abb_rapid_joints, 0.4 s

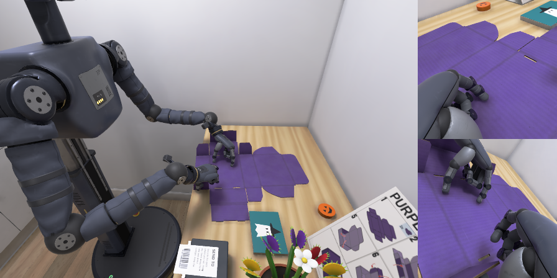R joints 9 25 -36 106 33 -49 -4, 463 -51 48, 12 19 -98, 72 66 21, 28, tips 16 17 106, 16 77 107, 6 44 74, -10 40 66, -21 39 60. L joints 13 16 -16 83 50 -58 -6, 530 110 15, -15 -45 -88, -94 34 -2, 50, tips 20 -1 124, 17 -88 125, 7 -44 72, -10 -41 63, -22 -39 57. Torso joints 789. Base. Camera 520 -613 660, -6 82 -57, 100 5 -4
T_ROB_R: MoveAbsJ [8.8,25.5,-35.8,106.3,32.7,-48.6,-4.2], vmax, fine, tool0;
T_ROB_R: g_MoveTo 27.5;
T_ROB_R: Set_thumb [16.4,17.5,106.4];
T_ROB_R: Set_index [16.4,76.5,107.2];
T_ROB_R: Set_middle [6.3,43.5,74.1];
T_ROB_R: Set_ring [-9.9,40.2,65.9];
T_ROB_R: Set_little [-21.5,39.3,59.5];
T_ROB_L: MoveAbsJ [13.4,15.9,-15.9,83.4,50.4,-57.7,-6.1], vmax, fine, tool0;
T_ROB_L: g_MoveTo 50.2;
T_ROB_L: Set_thumb [19.7,-0.7,123.9];
T_ROB_L: Set_index [16.6,-87.9,125.4];
T_ROB_L: Set_middle [6.6,-43.8,71.5];
T_ROB_L: Set_ring [-9.6,-40.9,63.3];
T_ROB_L: Set_little [-21.6,-39.0,57.5];
Set_torso [788.6];
Set_base [0.0,0.0,0.0];

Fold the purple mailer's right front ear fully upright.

T_ROB_R: MoveAbsJ [1.7,16.3,-31.0,105.0,23.1,-42.1,4.7], vmax, fine, tool0;
T_ROB_R: g_MoveTo 27.3;
T_ROB_R: Set_thumb [16.3,17.9,106.3];
T_ROB_R: Set_index [16.4,76.7,107.2];
T_ROB_R: Set_middle [6.3,43.5,74.2];
T_ROB_R: Set_ring [-10.0,40.4,65.2];
T_ROB_R: Set_little [-21.3,39.3,59.6];
T_ROB_L: MoveAbsJ [12.6,15.2,-16.1,81.8,50.3,-55.8,-7.5], vmax, fine, tool0;
T_ROB_L: g_MoveTo 48.2;
T_ROB_L: Set_thumb [15.5,-4.2,124.4];
T_ROB_L: Set_index [15.0,-89.5,125.4];
T_ROB_L: Set_middle [6.6,-43.8,72.1];
T_ROB_L: Set_ring [-9.6,-40.0,64.5];
T_ROB_L: Set_little [-21.4,-39.0,57.6];
Set_torso [787.6];
Set_base [0.1,0.0,0.0];
